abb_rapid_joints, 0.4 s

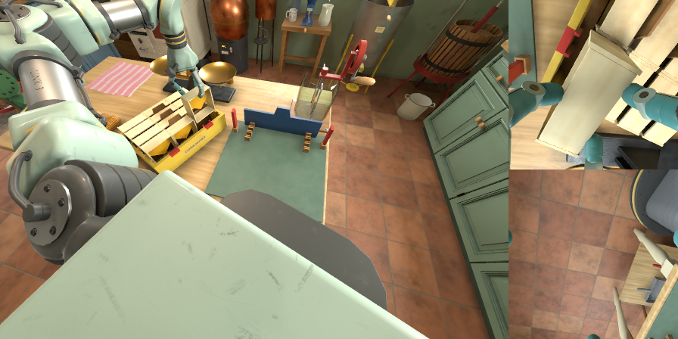R joints 128 88 -94 119 -145 165 52, 290 -459 1138, 0 0 -100, 0 100 0, 142, tips 0 -82 147, 71 41 147, -71 41 147. L joints 117 73 -119 85 -116 106 121, 447 539 1008, 0 0 -100, -81 59 0, 56, tips 0 36 147, 32 -19 147, -31 -17 146. Torso joints 383. Base. Head 32 59. Camera 81 36 1402, 43 27 -86, 53 -85 0
T_ROB_R: MoveAbsJ [127.9,87.6,-93.8,119.1,-145.1,164.6,51.7], vmax, fine, tool0;
T_ROB_R: g_MoveTo 142.1;
T_ROB_R: Set_thumb [0.0,-81.9,146.7];
T_ROB_R: Set_index [70.7,40.8,146.7];
T_ROB_R: Set_middle [-70.7,40.8,146.7];
T_ROB_L: MoveAbsJ [116.9,72.9,-119.0,85.2,-115.8,105.8,120.5], vmax, fine, tool0;
T_ROB_L: g_MoveTo 56.1;
T_ROB_L: Set_thumb [0.0,36.1,146.5];
T_ROB_L: Set_index [32.1,-18.8,146.6];
T_ROB_L: Set_middle [-30.5,-16.9,146.2];
Set_torso [382.9];
Set_base [0.0,0.0,0.0];
Set_head [32.3,59.2];

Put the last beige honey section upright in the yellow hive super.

T_ROB_R: Set_thumb [0.0,-81.8,146.7];
T_ROB_R: Set_middle [-70.7,40.8,146.8];
T_ROB_L: MoveAbsJ [109.2,73.4,-118.3,89.2,-116.7,96.5,129.0], vmax, fine, tool0;
T_ROB_L: g_MoveTo 41.1;
T_ROB_L: Set_thumb [0.0,35.0,146.4];
T_ROB_L: Set_index [28.4,-16.7,145.3];
T_ROB_L: Set_middle [-28.0,-17.3,145.4];
Set_base [0.0,-0.2,0.0];
Set_head [32.2,59.2];
